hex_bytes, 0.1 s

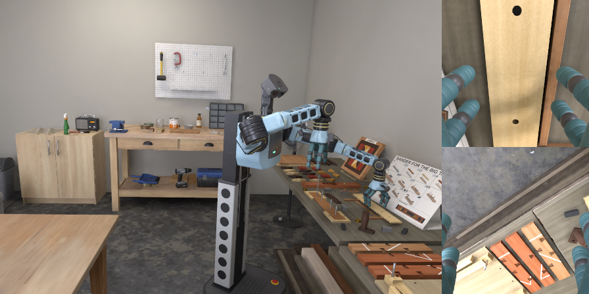R 406 309 1211, 0 100 0, 50 0 86, 112, tips 19 -66 131, 19 66 131, -19 66 131, -19 -66 131. L 871 623 1573, 0 100 0, -100 0 -7, 72, tips 19 44 131, 19 -44 131, -19 -44 131, -19 44 131. Base. Camera 660, 1 21 98, 100 -4 0

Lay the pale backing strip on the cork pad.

8008008008008008000008008008008008008008008008008008008008008008088008008005AB800800800800800800800800800800800800800800800
